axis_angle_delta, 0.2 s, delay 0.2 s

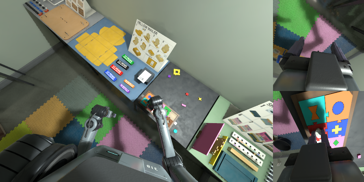R 366 -71 34, 0 0 -100, 91 -42 0, 20. L 200 250 59, 0 0 -100, 0 -100 0, 94. Base. Camera 210 15 834, 30 9 -95, 29 -96 0

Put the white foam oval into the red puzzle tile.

right position: 0.0 0.0 -0.4; gripper: 1.0
base: 0.0 0.0 0.0
